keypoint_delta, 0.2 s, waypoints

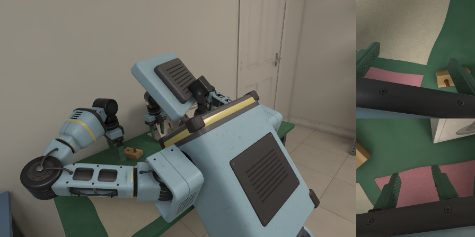R -157 496 964, 0 100 0, 76 0 65, 50. L -302 444 714, 0 100 0, -63 0 78, 110. Base. Camera 1395, -4 40 92, 100 9 0

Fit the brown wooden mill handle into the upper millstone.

R499500499500501500500500500 L498501499500500500501499501 B501507500
